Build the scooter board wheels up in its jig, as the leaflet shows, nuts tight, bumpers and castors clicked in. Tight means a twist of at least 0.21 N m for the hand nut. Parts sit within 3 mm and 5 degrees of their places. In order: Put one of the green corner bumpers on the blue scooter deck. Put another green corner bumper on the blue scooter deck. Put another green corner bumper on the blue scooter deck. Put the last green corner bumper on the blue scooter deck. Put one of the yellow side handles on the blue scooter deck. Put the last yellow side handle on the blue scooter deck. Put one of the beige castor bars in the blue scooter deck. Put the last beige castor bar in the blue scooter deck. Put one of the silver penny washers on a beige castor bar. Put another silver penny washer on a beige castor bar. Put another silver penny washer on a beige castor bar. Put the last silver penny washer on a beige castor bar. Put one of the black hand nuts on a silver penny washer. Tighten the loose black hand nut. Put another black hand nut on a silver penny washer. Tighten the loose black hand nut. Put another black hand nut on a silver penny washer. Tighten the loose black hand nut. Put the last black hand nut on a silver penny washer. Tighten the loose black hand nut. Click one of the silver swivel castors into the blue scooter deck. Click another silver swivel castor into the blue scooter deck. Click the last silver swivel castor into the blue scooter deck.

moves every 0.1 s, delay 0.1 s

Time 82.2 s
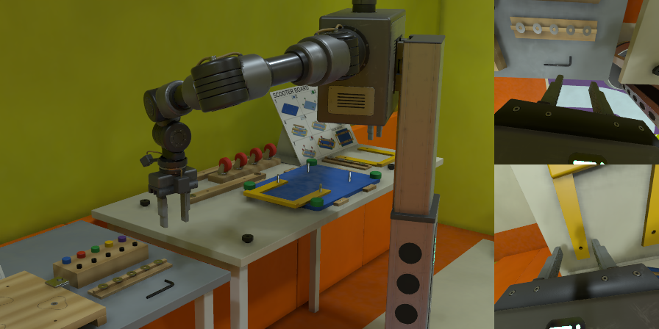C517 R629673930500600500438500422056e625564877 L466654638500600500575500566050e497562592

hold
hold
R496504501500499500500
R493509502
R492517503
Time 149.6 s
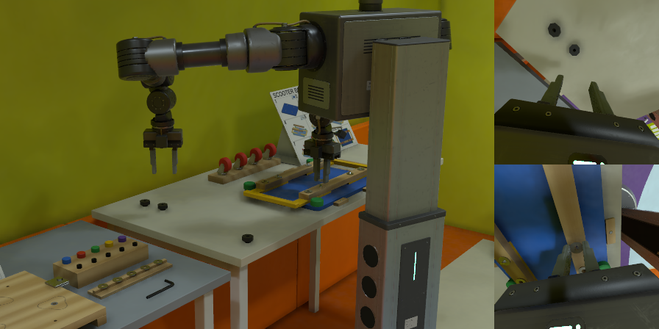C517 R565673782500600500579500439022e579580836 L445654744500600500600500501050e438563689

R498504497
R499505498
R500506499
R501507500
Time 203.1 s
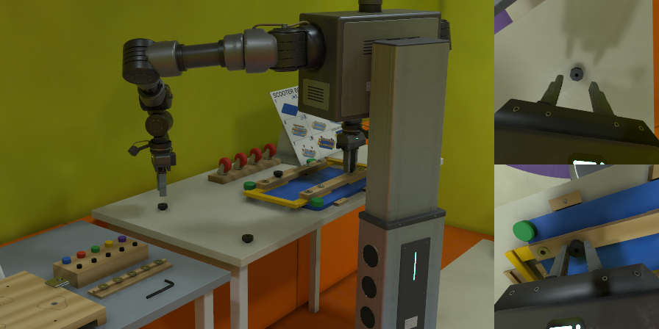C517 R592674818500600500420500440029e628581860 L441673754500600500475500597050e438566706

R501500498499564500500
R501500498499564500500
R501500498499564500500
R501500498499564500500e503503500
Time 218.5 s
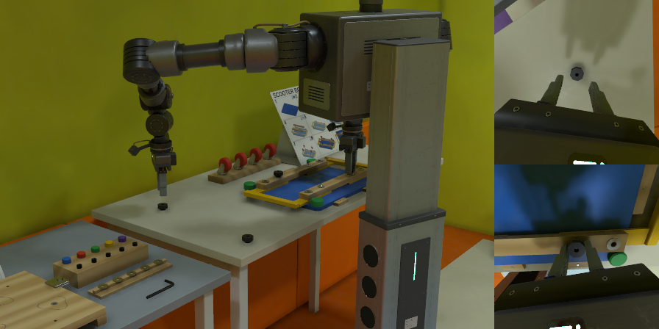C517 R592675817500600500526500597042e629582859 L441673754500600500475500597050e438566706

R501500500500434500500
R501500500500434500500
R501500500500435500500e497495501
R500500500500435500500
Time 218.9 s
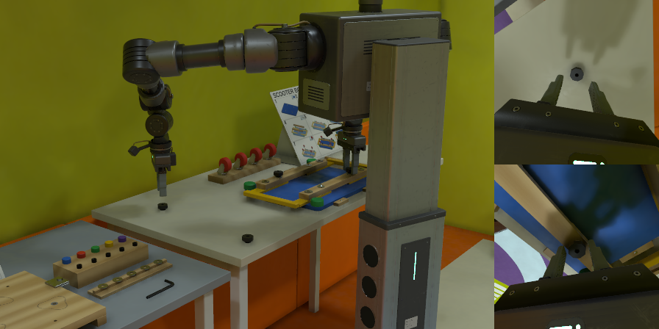C517 R592675817500600499439500580042e628580860 L441673754500600500474500597050e438566706

R499500500500434500500
R500500500500434500500
R500500500500434501500e497495500
R501500500500435501500
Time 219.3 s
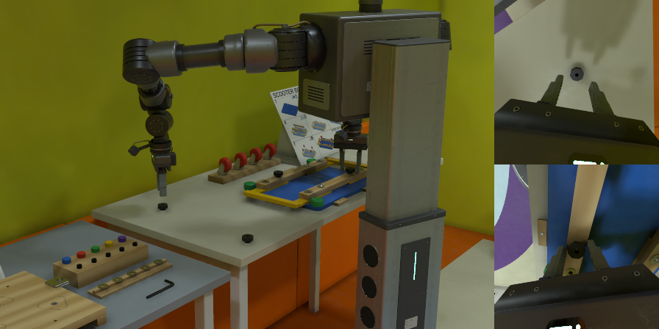C517 R592675817500600499401500514042e627579860 L441673754500600500475500597050e438566706

R500499500500434501500
R501500500500434500500
R500500500500435500500e496495501
R500500500500435501500
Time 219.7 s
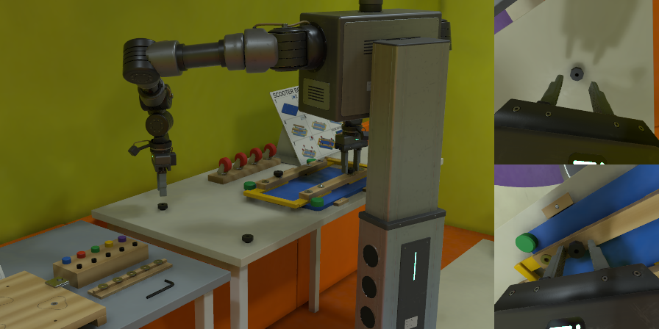C517 R592675817500600499436500423042e626577860 L441673754500600500475500597050e438566706

R500499500500435501500
R500500500500435501500
R500500500500435500500e495495500
R500500500500435500500
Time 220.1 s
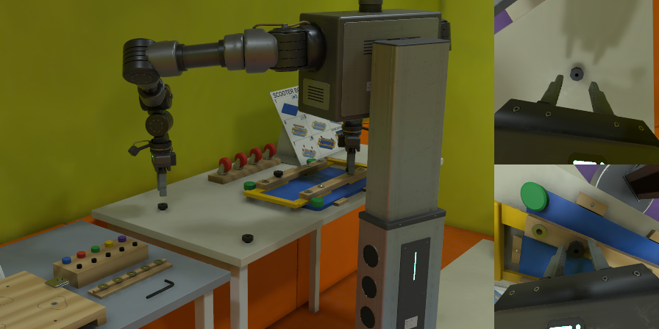C517 R592675817500600499520499402042e625576860 L441673754500600500475500597050e438566706

R500499500500435501500
R500500500500435501500e497495500
R500500500500435500500
R500500500500434500500
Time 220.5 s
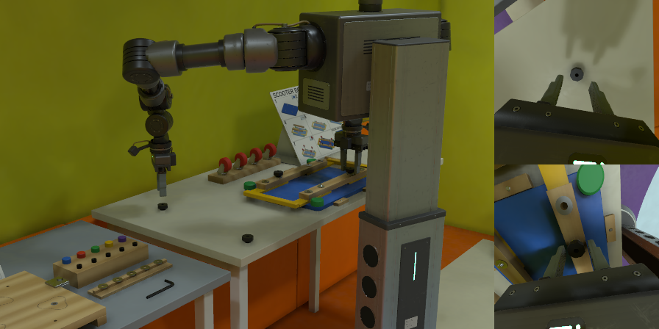C517 R592675817500600499589500454042e623573860 L441673754500600500475500597050e438566706

R500500500500434500500
R500500500500439501500e497495500
R500500500500460500500
R501500500500483500500
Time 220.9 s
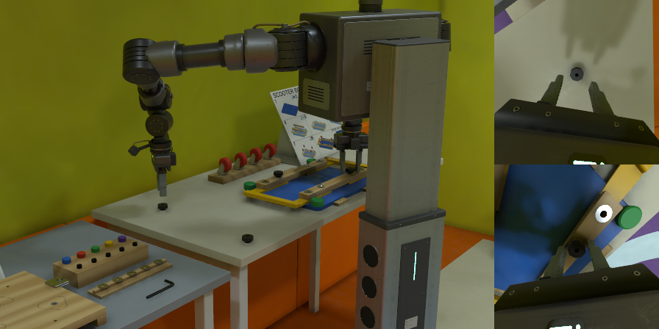C517 R592675817500600499593500536042e622572860 L441673754500600500475500597050e438566706

hold
hold
R500500500500500500500
hold
hold
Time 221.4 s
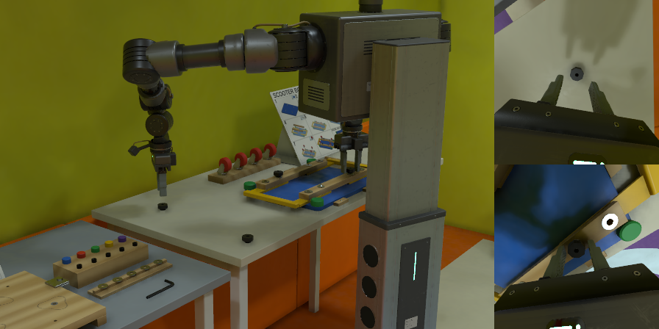C517 R592675817500600499590500543042e622572860 L441673754500600500475500597050e438566706

R500500500500525500480
R500500500500550500500
R500500500500564500500
R500500499500565500500
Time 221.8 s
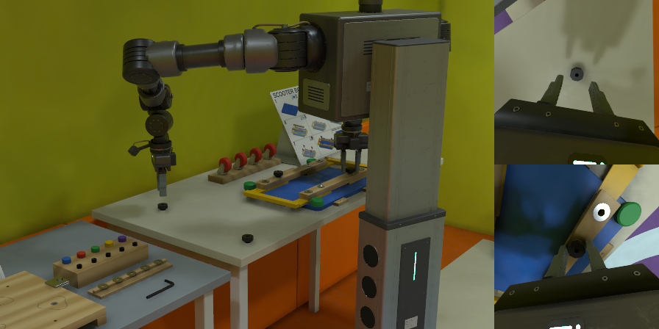C517 R592675817500600500600500491030e623573860 L441673754500600500475500597050e438566706

R500500499500565500500e502503500
R500500499500565500500
R500500499500565500500
R500500499500565500500
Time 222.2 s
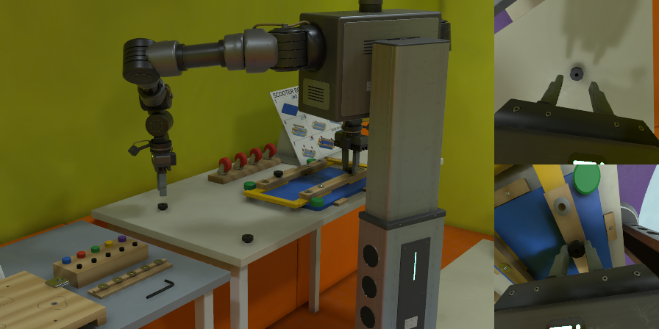C517 R592675817500600500555500416029e624575860 L441673754500600500475500597050e438566706

R500500499500565500500e503503501
R500500499500565500500
R500500499500566500500
R500500499499566500500e504503500
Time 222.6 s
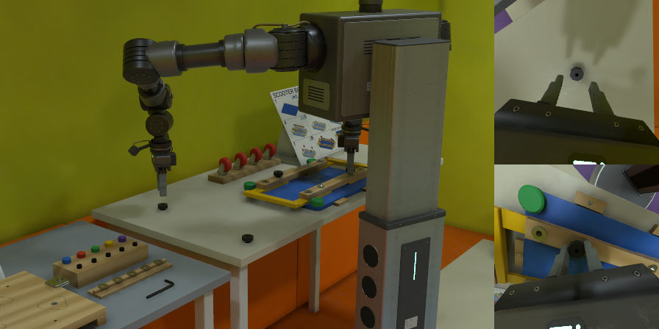C517 R592675817500600500470500405029e625577860 L441673754500600500475500597050e438566706

R500500499499566500500
R500500499500565500500
R500500499500565500500
R500500499500565500500e502503500
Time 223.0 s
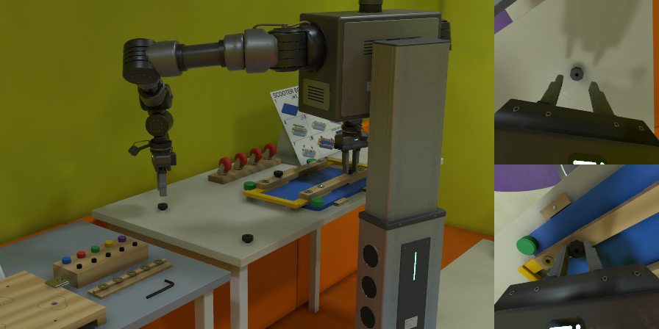C517 R592675817500600500406500465029e626578860 L441673754500600500475500597050e438566706

R500500499500565500500
R500500499500565500504
R500500499499565500500
R500500499499565500500e504503500
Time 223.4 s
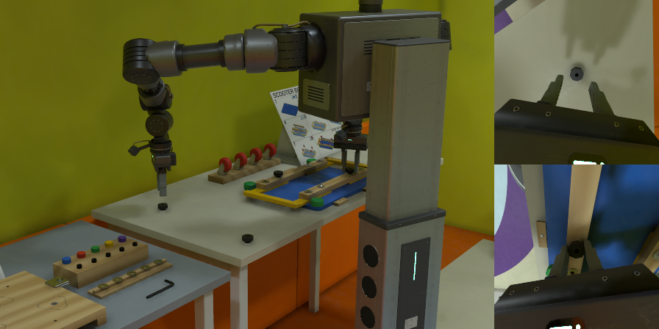C517 R592675817500600500414500551029e628580860 L441673754500600500475500597050e438566706

R500500499499565500500
R500500499500566500500
R500500499499565500500
R500500499499565500500e503502500
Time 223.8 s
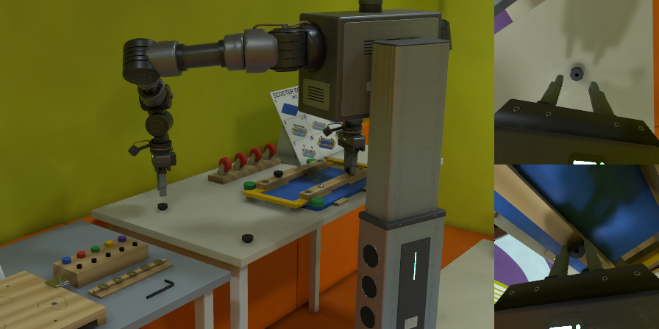C517 R592675817500600500487500599029e629582859 L441673754500600500475500597050e438566706

R500500499499565500500
R500500499499561500500
R500500499499540500500
R500500499499518500500
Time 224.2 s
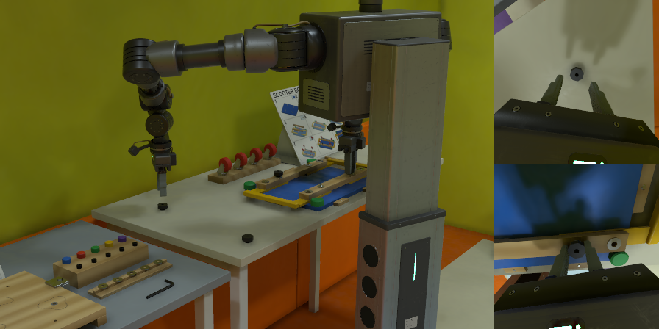C517 R592675817500600500559500580029e629583859 L441673754500600500475500597050e438566706

hold
hold
hold
R500500499500475500513
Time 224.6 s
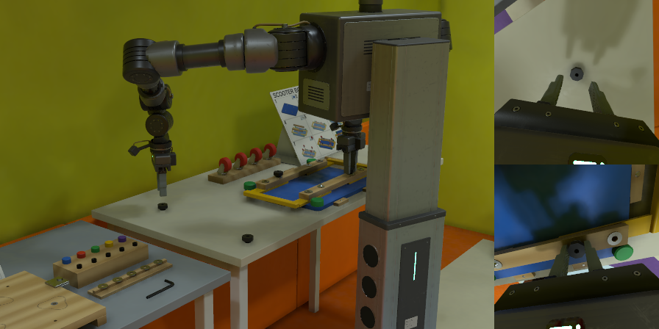C517 R592675817500600500562500578029e629583859 L441673754500600500475500597050e438566706

R500500499500450500500e498497501
R500500499500435500500
R500500500500434500500e497495501
R500500500500434500500
